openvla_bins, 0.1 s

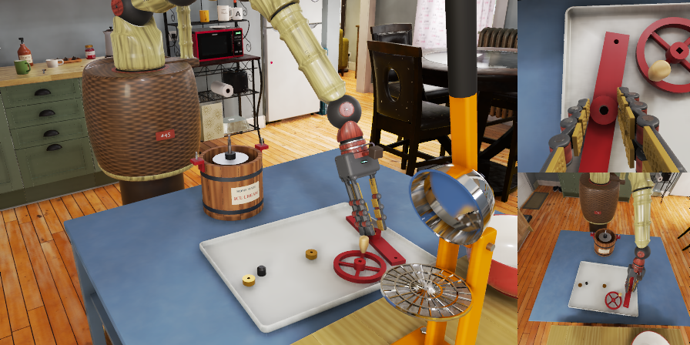R 273 124 1086, 25 97 -3, -88 21 -43, 33. Base. Camera 1435, -3 -92 -38

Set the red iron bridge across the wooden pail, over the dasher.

128 128 128 128 128 128 45 128 128 128
